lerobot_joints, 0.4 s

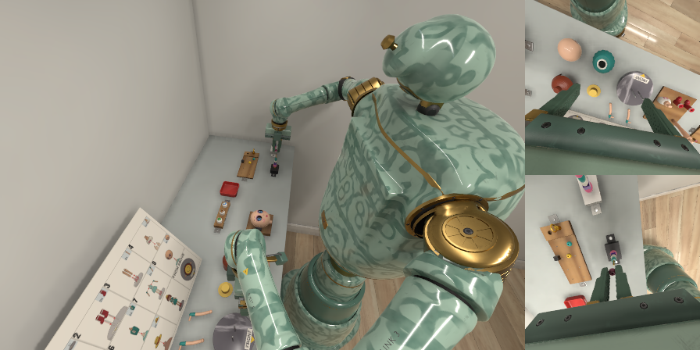R joints -34 70 17 119 94 -96 -32, 268 -457 987, 0 0 -100, -99 14 0, 12. L joints 64 44 -83 115 100 -106 104, 371 178 1006, -1 0 -100, 0 100 0, 110. Torso joints 473. Base. Camera 359 429 1675, -3 -72 -70, -100 -1 5
{"right_j1.pos": -34.5, "right_j2.pos": 69.6, "right_j3.pos": 17.2, "right_j4.pos": 118.9, "right_j5.pos": 94.4, "right_j6.pos": -95.9, "right_j7.pos": -31.6, "right_grip.pos": 11, "left_j1.pos": 63.8, "left_j2.pos": 44.1, "left_j3.pos": -82.7, "left_j4.pos": 115.0, "left_j5.pos": 100.1, "left_j6.pos": -105.7, "left_j7.pos": 103.6, "left_grip.pos": 100, "t1.pos": 473.1, "forward.pos": 0.0, "left.pos": 0.0, "turn_left.pos": 0.0}

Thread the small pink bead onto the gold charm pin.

{"right_j1.pos": -34.9, "right_j2.pos": 69.0, "right_j3.pos": 17.1, "right_j4.pos": 118.9, "right_j5.pos": 93.6, "right_j6.pos": -95.6, "right_j7.pos": -31.9, "right_grip.pos": 0, "left_j1.pos": 63.8, "left_j2.pos": 44.1, "left_j3.pos": -82.8, "left_j4.pos": 114.9, "left_j5.pos": 100.1, "left_j6.pos": -105.7, "left_j7.pos": 103.6, "left_grip.pos": 100, "t1.pos": 473.3, "forward.pos": 0.0, "left.pos": -0.1, "turn_left.pos": 0.0}
